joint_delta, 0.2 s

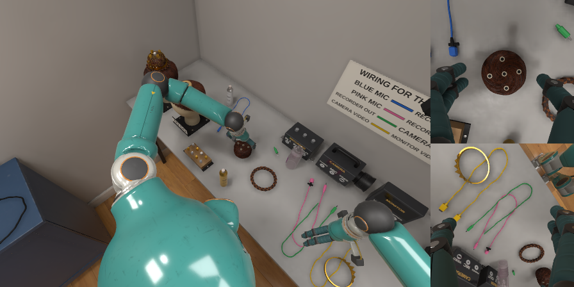R joints 77 75 -60 127 94 -91 -70, 361 -225 215, 0 0 -100, -77 64 0, 126, tips 0 -75 146, 12 74 147, -12 74 147. L joints 86 69 -93 112 -117 61 -8, 491 256 98, 34 6 -94, 18 -98 0, 98, tips 0 58 146, 12 -57 147, -12 -57 147. Torso joints 479. Base. Camera 38 -101 948, 35 43 -84, 74 -68 -4

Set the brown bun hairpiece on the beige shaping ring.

L483483497483482490507501t500500500i500500500m500500500 B500500500
